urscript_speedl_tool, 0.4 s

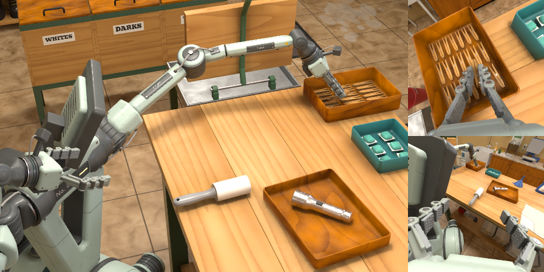R -286 908 1174, 68 42 61, 65 5 -76, 116. L 406 1136 1834, 59 80 1, 1 0 -100, 12. Camera 1205, -2 58 82, 100 4 0

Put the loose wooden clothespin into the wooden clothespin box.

speedl(in_tool([0.000, 0.000, 0.000, 0.00, 0.00, 0.00]), a=5) # right
rq_move(0) # right
speedl(in_tool([-0.018, 0.001, 0.023, 0.00, 0.00, 0.00]), a=5) # left
rq_move(190) # left
